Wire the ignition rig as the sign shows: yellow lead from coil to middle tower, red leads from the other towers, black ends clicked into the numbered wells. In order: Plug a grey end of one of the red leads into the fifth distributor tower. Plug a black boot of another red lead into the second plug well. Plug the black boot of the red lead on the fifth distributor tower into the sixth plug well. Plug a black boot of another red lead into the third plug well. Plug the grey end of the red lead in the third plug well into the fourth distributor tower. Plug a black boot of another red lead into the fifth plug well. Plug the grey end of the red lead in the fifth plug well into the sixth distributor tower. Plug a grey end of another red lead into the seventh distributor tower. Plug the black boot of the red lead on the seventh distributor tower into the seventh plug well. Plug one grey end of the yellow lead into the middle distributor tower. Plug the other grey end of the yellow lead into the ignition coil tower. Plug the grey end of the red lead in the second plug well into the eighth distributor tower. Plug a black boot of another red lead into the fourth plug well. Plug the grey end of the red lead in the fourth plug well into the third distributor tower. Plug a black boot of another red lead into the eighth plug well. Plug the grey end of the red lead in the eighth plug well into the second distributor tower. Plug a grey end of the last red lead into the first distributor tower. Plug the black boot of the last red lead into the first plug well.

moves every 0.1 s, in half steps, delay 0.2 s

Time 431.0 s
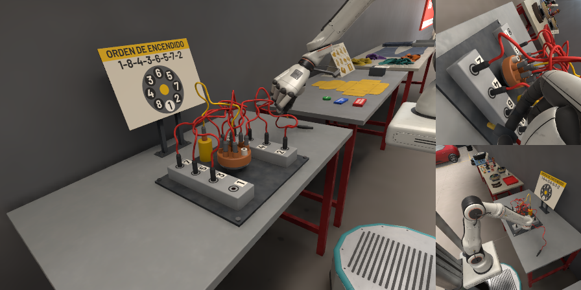C525 R564588505469591527435500424002t528550654i526581657m509564587r486562578l468560571e666454473

B462500500
B475500500
R498500504
hold
hold
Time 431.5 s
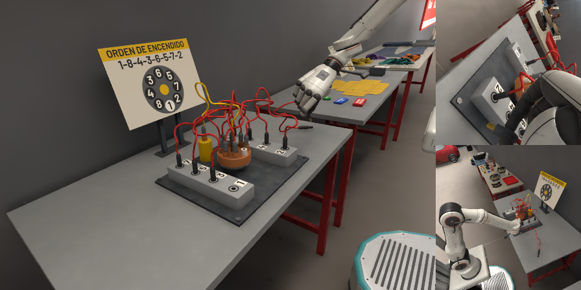C525 R580587491468591527435500424002t527550654i526581657m509564588r486561579l468560572e679454462

hold
hold
hold
hold
R515498474500498503500
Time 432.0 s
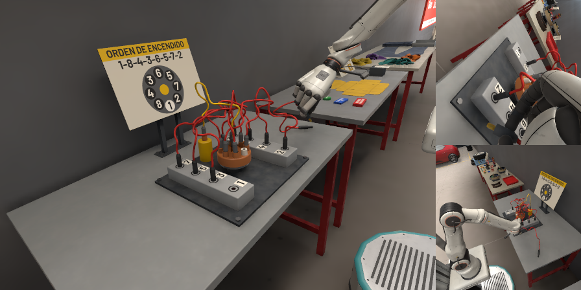C525 R579588492468591527435500424002t527550654i526581657m509564588r486561579l468560572e679455462

R523498444497496505500
R518496413495494512500t500515493i503485491
R504496397493492519500t500513494i503486492
R490498390494490526500
R477496393496488530500t501516493i503484490
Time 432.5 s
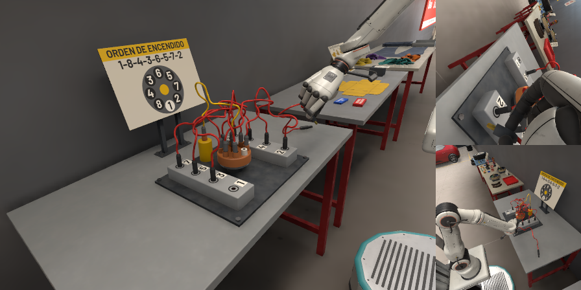C525 R581587478461589523438494422002t527550653i526581657m509564588r486561579l468560572e683452457

R462494398502488530500t502519491i504481488
R447494408508492530500t502522489i505479486
R428496425512496529500t502524488i505476485
R414498442518500530500t503527486i506474482
R400498457523504527500
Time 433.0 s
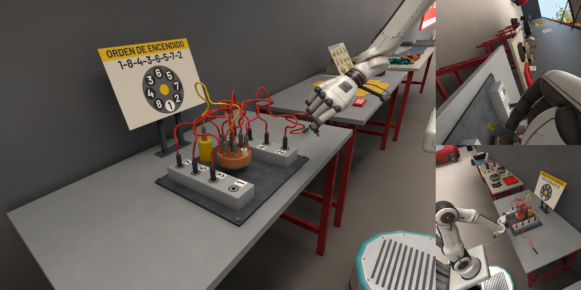C525 R570585450438576522448481417001t526550653i526580656m509564588r486561579l468560572e676454451

R393500471525508523500
R389502482527512522500
R388504493527516519500
R389506509524520516500
R392508522520520514500
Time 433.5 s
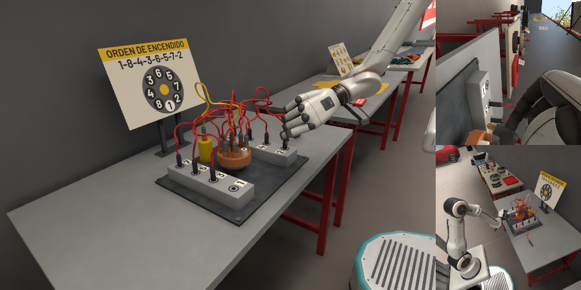C525 R540585442427554542444489418000t527551653i526581656m509564588r486561579l468560572e656463444

R414508535513512510500
R435506540505504506500
R455504536
R470502526
R485498516t502526487
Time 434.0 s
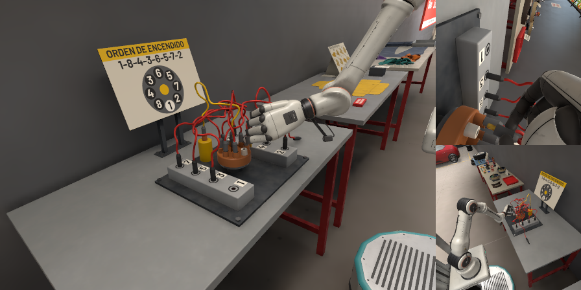C525 R515588451430543557435494424000t527551653i526581656m509564588r486561579l468560572e643474443

Ri506474483
Rt501522489i505477486r500501499
Rt501524488i505476485
Rt502528485i506472482
R502502499506500498500r499500500
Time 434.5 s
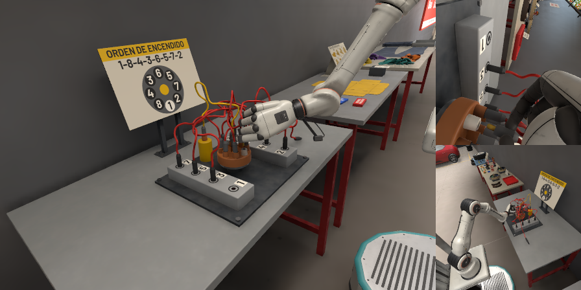C525 R513588453429542557435494424000t526551653i526581656m509564588r486562579l468560572e641475444

R503506497512500492500t503528485
R502508496515500493500
R502506496513500494500
R504508499509502495500t502524487i505475484
R503506500t501520490i504478487m500500498r500501498l500500499
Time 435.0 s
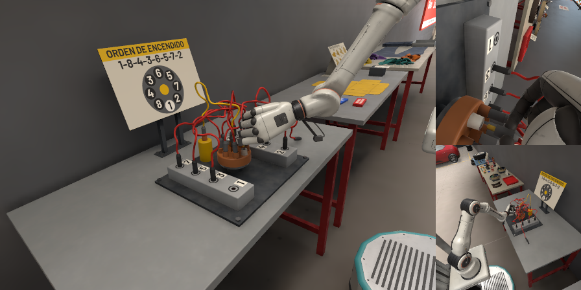C525 R513590452431539561435504424000t526551653i526581657m509564588r485562579l468560572e641476442

R503508500t501516493i503482491m500501498l500501498
R503506500t500513495i502485493
R503504500t501514494i503484492m500500501r500500501l501500500
Rt502517492i504481489l501499501
Rt503520490i505478487m500499502
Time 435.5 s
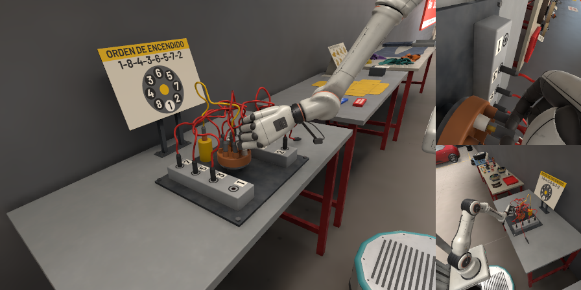C525 R513591452432539562435506425002t524551654i526581657m509565587r485562577l468561570e640477442

Rt503523488i505476485l501499501
R504502502t504527485i506472481
R504496502t505528484
R504492502
R503488500i506472481
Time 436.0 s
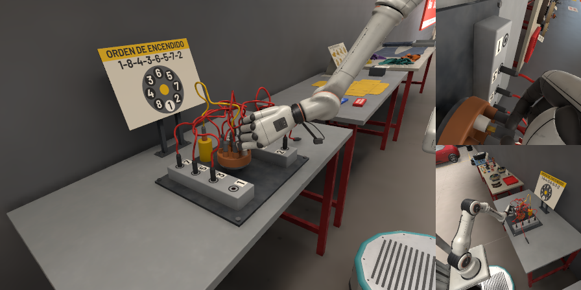C525 R513591452432539562435506425000t525551654i526581657m509564589r485562579l468559572e640477442

R503486500t503525487i505475484
R503490500t502521490i504479487m500501497r500501498l500501498
Rt502517492i504482490r500501497
Rt502513494i503486492m500501498r500501498l500501499
Rt501514494i501485492m500500501r499500500l501500501
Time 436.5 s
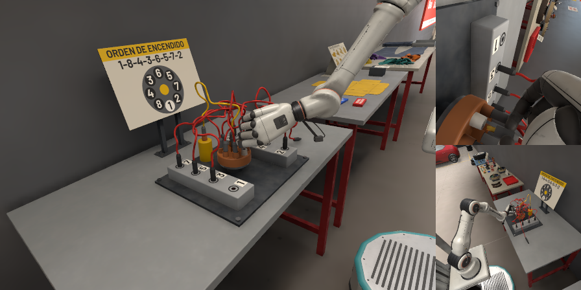C525 R513589452432539562435506425001t525551654i528581657m509565586r486562577l468560570e641476442

hold
Rm500499502r500499501l501499502
hold
R504496502
hold
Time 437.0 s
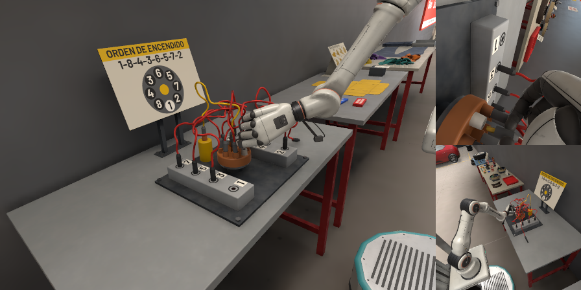C525 R513589452432539562435506425001t524550654i526581657m509564588r486561578l468559572e641476442

hold
hold
R503492500495500504500
R504486499491498508500
R504490499491500508500t502516493i503483491m500500501r500500501
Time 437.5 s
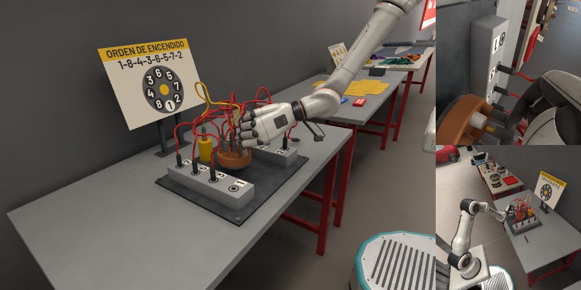C525 R513589452431539561435504424001t524550654i526581657m509564588r486561579l468559572e641476442

R504496499491500508500t502519491i503481489
Rt503521489i504478487
Rt503524487i502476484l501500500
R503498500t504527485i502474483
Rt505530483i507472481
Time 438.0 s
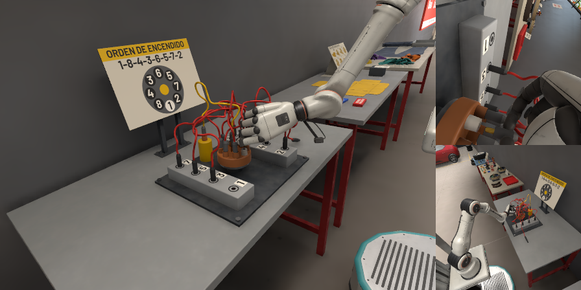C525 R513588452429539559435496424001t524550655i526580657m509564589r486561580l468559572e641476443

Rt504526486i505475484m500500499r500500499
Rt503522489i504478487m500501497r499501497l500501498
Rt503518491i504482490
R503500500t502514493i503486492
R503506500m500499501r500500501l501500501
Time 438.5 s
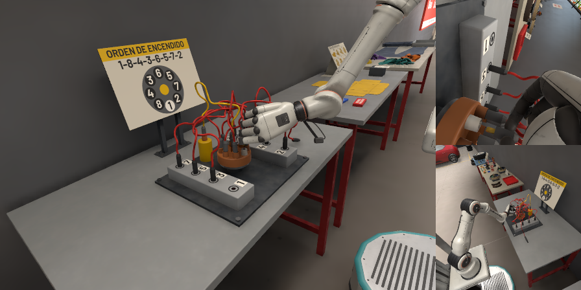C525 R513588452429539559435496424001t524550655i526580657m509565586r485562577l468560570e641476443

R503510500
R503510500
R503508500t502516492i500484491m500500502l501499501
R503508500t502515493i499486492
R503506500t503516492i501484491
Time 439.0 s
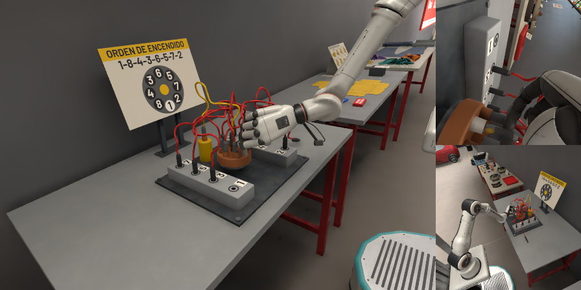C525 R513591452429539559435496424001t524550655i528580657m509564588r485562579l468560571e639478443

Rt503516493i503485492
Rt504518492i503483491
Rt504521490i502480489
Rt505525487i504477486
Rt505526486i505475485
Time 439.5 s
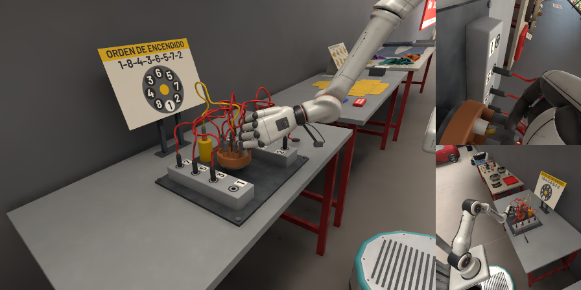C525 R513591452429539559435496424001t522550655i526579657m509564589r485562579l468559572e639478443

R503502500t506528485i506474484
Rt506530483i506472481
R503504500
R503502500
hold
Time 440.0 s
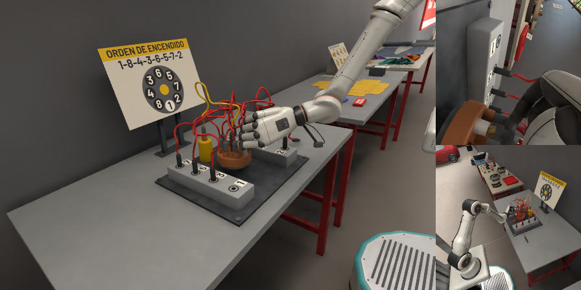C525 R513592452429539559435496424000t523550655i526579657m509564589r485562579l468559572e639478443

hold
R504504502
R504508502
R505512503
R505514503
R505518503
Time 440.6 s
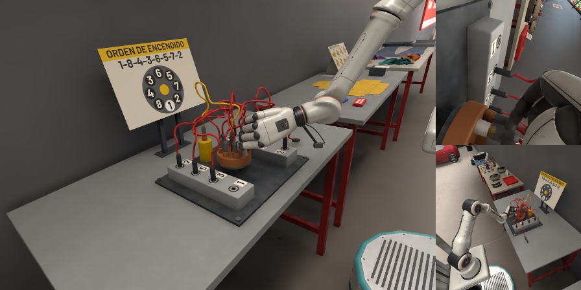C525 R513592452429539559435496424000t523550655i526579657m509564589r485562579l468559572e638479443

R505516503
R503498500500500500500
hold
R501498502500500500500
hold
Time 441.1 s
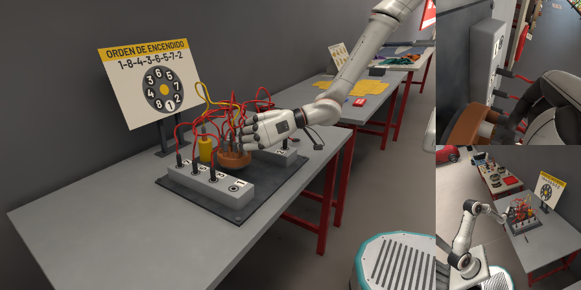C525 R513593451429539558435496424000t523550655i526579657m509564589r485562579l468559572e638479443

hold
hold
Rt506529484i506473482
R503498503t502514493i502486492
R503496503t500499500i500499500
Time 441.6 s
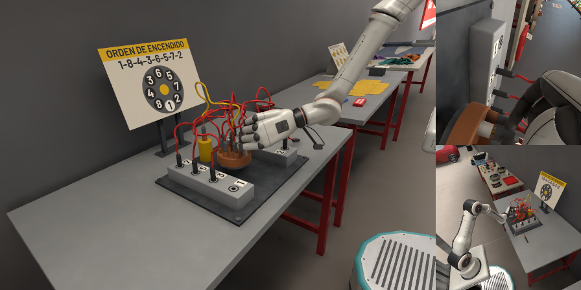C525 R513593451429539558435496424000t523550655i526579657m509564589r485562579l468559572e638479443

Ri500501500
Rt500499500i500501500
Rt500499499i500502499
Rt500497499i500503499
Rt501494500i500508500m500498507r500499502l500499502
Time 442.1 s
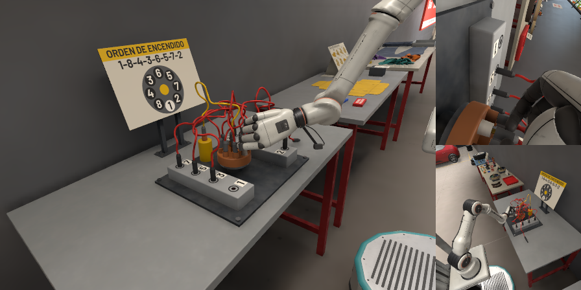C525 R513593452429539558435496424005t523547655i526582657m509564589r485562579l468559572e638479443

Rt501495500i499507500m500499508r500497509l501497507
Rt501497500i499504500m500499508r500498506l501498505
Rt501498500m499500508r500497509l502498508
Rt501499500m499499507r500498506
Rm500500503r500498506l501499506
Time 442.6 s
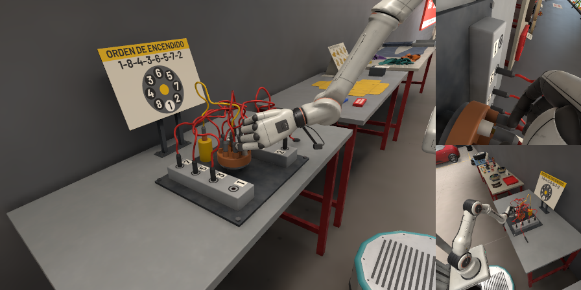C525 R513593452429539559435496424013t524542654i525589657m509562599r486559587l469556578e638479443

Rt501500500i500499500m500500503r500500503
R501496502m500500503r500500502
R500494503t500501500
R500494503t499502500r500500501
R500496503
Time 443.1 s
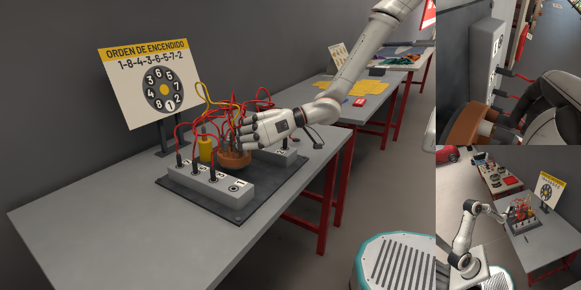C525 R513593452429539558435496424012t525542654i525588656m509562605r486557593l470555584e638479443

hold
hold
Rt499503500i500497500
Rt500504500i501495500
Rt500499500
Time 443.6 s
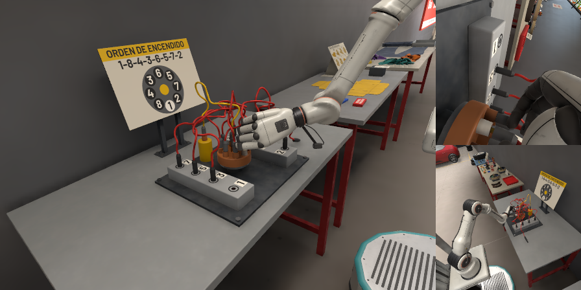C525 R513593452429539558435496424009t524544654i525587656m509562605r486557594l470555584e638479443

Rt500498500i500495500
Ri500495500
Ri500495500
Ri501495500
Ri501495500
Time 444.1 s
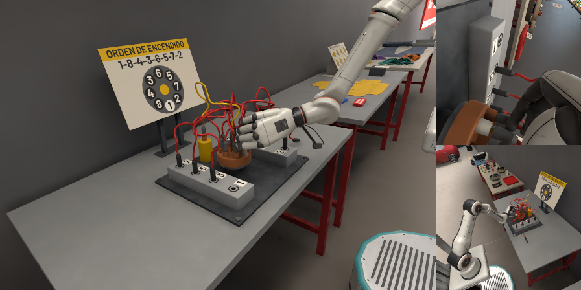C525 R513593452429539559435496424006t525544654i526580657m509562605r486557594l470555584e638479443

Rt500508498i501494496m500500499r500500499
R501498502t502520493i503485490m500500496r500500496l501501497
Rt503530486i505477483m500500495l501501496
Rt503525489i504479487m500500495r500500496
Rm500500495r500500496l501501496
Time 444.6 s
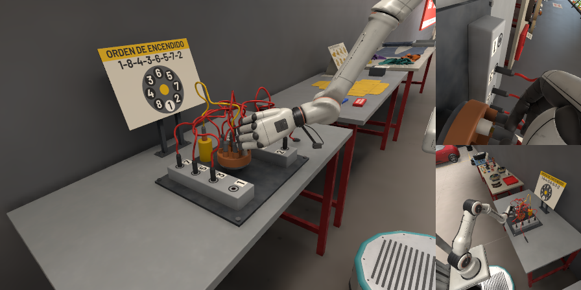C525 R513593452429539559435496424001t524547654i527578656m509562602r486557591l470556582e638479443

Rt504526487i505476484m500500496r500500496
Rt503522490i504480488m500500496r500501496l501501497
Rt502518492i503483490m500500496r500501496l500501497
Rt502514494i503486493m500500496r500501496l500501497
Ri502486493m500500496r500501496l500501497
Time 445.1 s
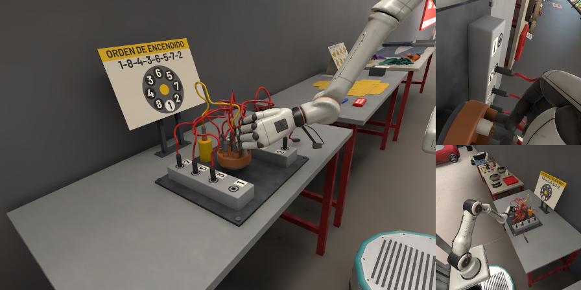C525 R513593452429539558435496424001t524548654i527578656m509562595r486558585l470558577e638479443

R503504500t502517493i500483491m500501496r500501496l500501497
R504508499t503520491i502481488r499501497
R506514500t503523489i500478486m500502498r499502498
R510518505t504525487i497476484
R507516505t507527486i504473482r500502499
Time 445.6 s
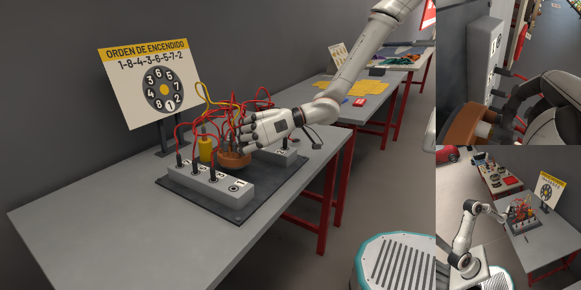C525 R512594452429539558435495424000t521549654i528578657m509563589r486559580l469559573e637480443

R504518505t508529485i506472481
R505522506
R507524508t509528485
R507528508
R508532509
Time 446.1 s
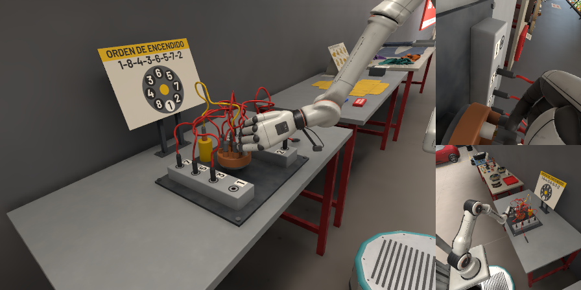C525 R513595451428539558435495424000t518550653i526578657m509564589r486561579l469559572e637481443

R508536509
R506540510
R506536510
R506540510
R508546512
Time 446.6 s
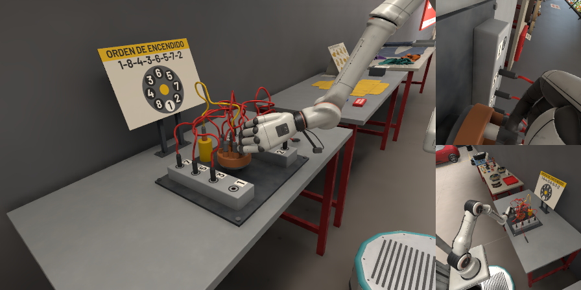C525 R513596451428538558436494424000t518550653i526578656m509564589r486561579l469559572e636482443

R508548512
R498500501500500500500
hold
hold
R498504504
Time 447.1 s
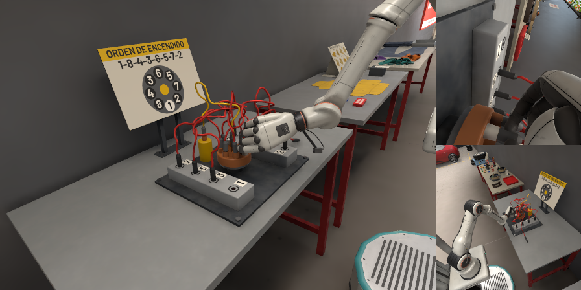C525 R513596451428539557436494424000t517549653i526578657m509564589r486561579l469559572e636482443

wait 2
R500502503t509525488i505476484
R503500503t504511496i502489495
Rt500499500i500499500
Ri500501500
Rt501499500i500502500
R501498502t501499499i500502499
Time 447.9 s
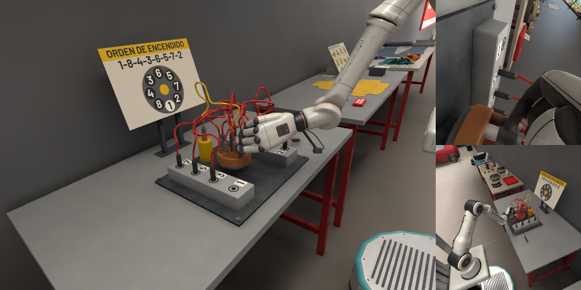C525 R513596451428538558436494424004t517547654i526579657m509564589r486561579l469559572e636481443

R504496499t501496500i499504500m500500501r500500501l500500501
R507496496t503489501i498514499m500499507r500499502l500499502
R515494490t505491501m500499508r500497509l501497507
R521492485t505496501i499508500m500500508r500498506l501498505
R527488479t504502500i500501500m500500508r500496506l502497505
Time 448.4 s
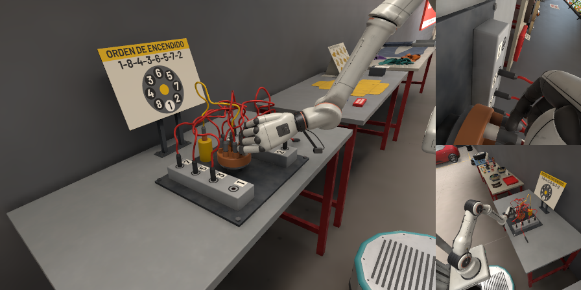C525 R514596451428538558436494424015t519540654i525589656m509563593r486560581l469558574e637481443

R530488480t502503500m500499507r500498505l501498504
R520492486i500499500m500499506
Rm500500503r500500503l500500503
Rm500500502r500501502
Rr500501502l500501502
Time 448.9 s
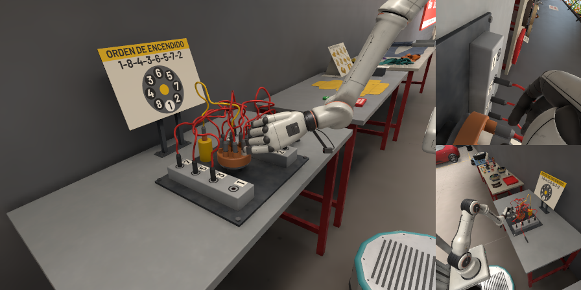C525 R519594446428538558436494424017t524540654i524593656m509562605r486556591l470554582e639478440

R506496498r500501502
R523492478
R544488457
R572478452496496495500
R593468465491492492500
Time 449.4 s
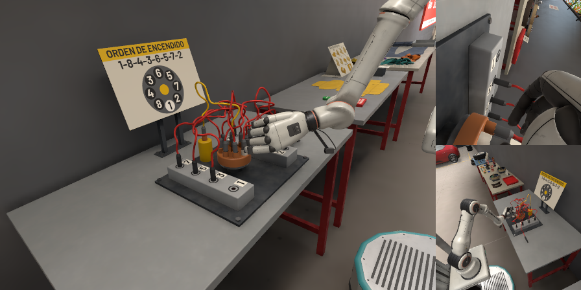C525 R522593443428538558436494424016t524540654i524593656m509562605r486557593l469555584e642475438

R602456499484488493500
R600452530476484494500
R590454549473482497500
R579458556473480499500
R572460559472478501500
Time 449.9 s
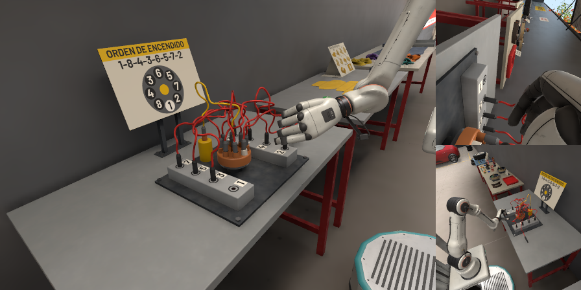C525 R547583440424549543444485418016t524540654i524593656m509562605r486557593l469555584e663459445

R568460563473476502500
R561456569476476500500
R557454575478474495500
R543450584482472492500
R531448592488472486500
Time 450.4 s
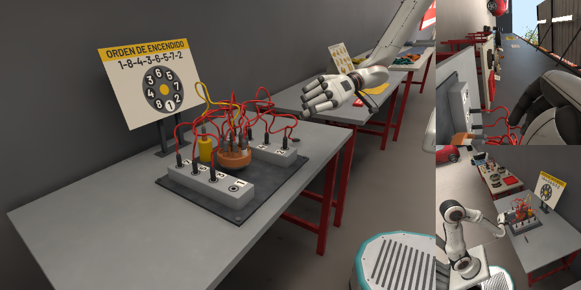C525 R565572455417555512464464414016t524540654i524593656m509562605r486557593l469555584e676455459

R515448598496474477500
R498448602505474469500
R482454599510478462500
R474460593515482459500
R471470586517486459500
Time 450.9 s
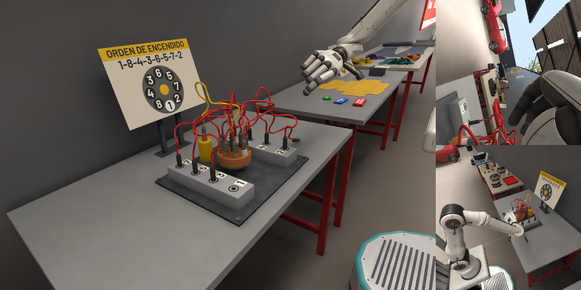C525 R570559479430570488481465408016t524540654i524593656m509562605r486557593l469555584e678456468

R468480580517490459500
R471492577516490460500
R476506576517492462500
R481520577517494462500
R489534573514494464500
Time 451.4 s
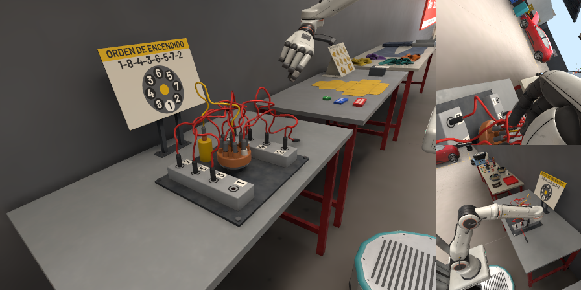C525 R564555502463593492484485402016t524540654i524593656m509562605r486557594l470555584e663468479

R495546571510492465500
R501554565508494469500
R506560556506494476500
R508556540503496485500
R505548522502498493500
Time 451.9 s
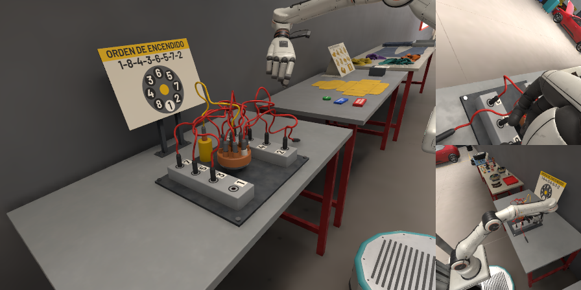C525 R563567521495600499489499401016t524540654i524593656m509562605r486557594l469555584e645492492

R504532507
hold
hold
hold
R503500500
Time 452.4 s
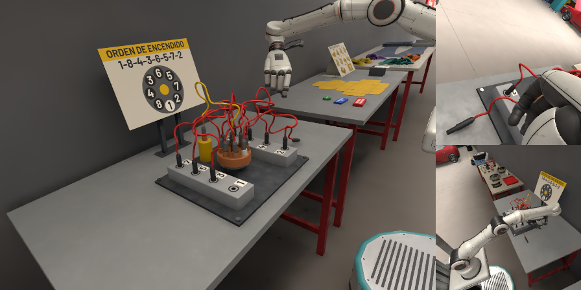C525 R564576525500600500490500400016t524540654i524593656m509562605r486557594l469555584e643498494

R506504492500494500500
R515512471500482497500
R522522452500468497500
R526534441499456498500
R525544447497448497500
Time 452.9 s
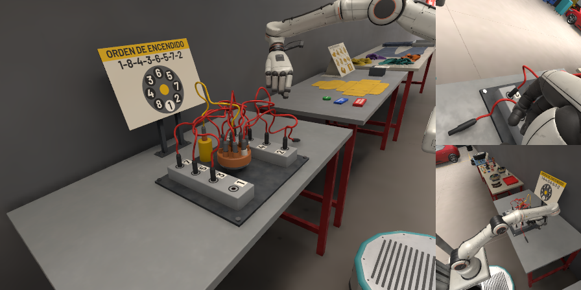C525 R567579519501600500504500400016t524540654i524593656m509562605r486557594l469555584e642496491

R519548460499446496500
R514550470502448496500
R510548475505448496500
R510548481505446496500
R510552484505448496500
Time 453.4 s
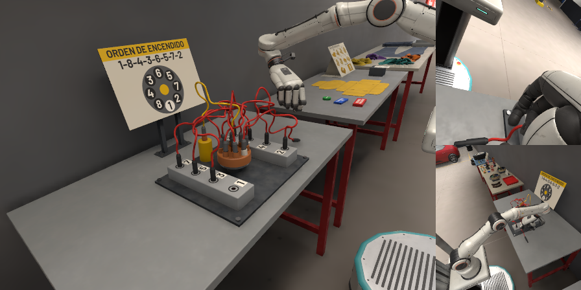C525 R571592509503600502552500415016t524540654i524593656m509562605r486557594l469555584e635500484

R508558488503456497500
R506566492502472499500
R504562499502488499500
R504550502
R503530500
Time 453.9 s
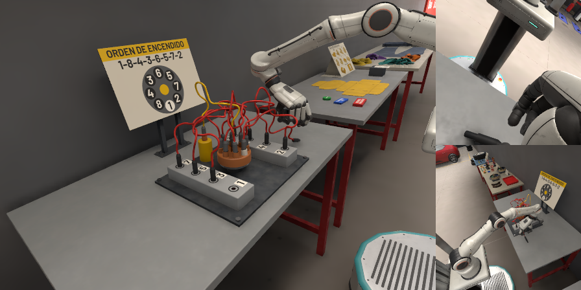C525 R573609506505600505578500437016t524540654i524593656m509562605r486557594l469555584e629509480

R503510500
hold
R503496500
hold
hold
